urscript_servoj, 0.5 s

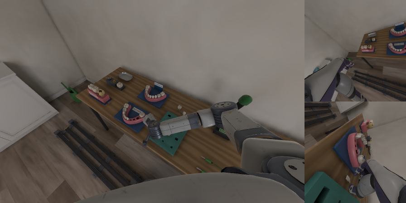R joints 55 29 -104 102 -1 -71 53, 502 -89 60, 34 -43 -83, 78 62 0, 16, tips 15 25 124, 15 68 125, 7 44 74, -10 40 66, -21 40 59. L joints -26 76 69 123 88 -98 20, 372 457 498, 0 0 -100, -100 0 0, 96, tips 15 12 123, 21 -106 124, 4 -106 125, -13 -107 122, -28 -104 102. Torso joints 796. Base. Head -11 50. Camera 126 -15 744, 64 -12 -76, -19 -98 0
servoj([0.9516, 0.5031, -1.8108, 1.7803, -0.0160, -1.2398, 0.9255]) # right
rq_move(214) # right
set_thumb([0.015, 0.025, 0.124]) # right
set_index([0.015, 0.068, 0.125]) # right
set_middle([0.007, 0.044, 0.074]) # right
set_ring([-0.010, 0.040, 0.066]) # right
set_little([-0.021, 0.040, 0.059]) # right
servoj([-0.4612, 1.3276, 1.2065, 2.1383, 1.5274, -1.7021, 0.3409]) # left
rq_move(0) # left
set_thumb([0.015, 0.012, 0.123]) # left
set_index([0.021, -0.106, 0.124]) # left
set_middle([0.004, -0.106, 0.125]) # left
set_ring([-0.013, -0.107, 0.122]) # left
set_little([-0.028, -0.104, 0.102]) # left
set_torso([0.796])
set_base([0.000, 0.000, 0.0000])
set_head([-0.1934, 0.8665])

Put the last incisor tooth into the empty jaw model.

servoj([0.9308, 0.4588, -1.8247, 1.6119, -0.0461, -1.1425, 0.9472]) # right
set_thumb([0.015, 0.026, 0.124]) # right
set_middle([0.007, 0.044, 0.075]) # right
set_little([-0.022, 0.040, 0.059]) # right
servoj([-0.4620, 1.3247, 1.2062, 2.1411, 1.5258, -1.7015, 0.3408]) # left
set_torso([0.797])
set_base([0.000, 0.000, 0.0006])
set_head([-0.1916, 0.8663])
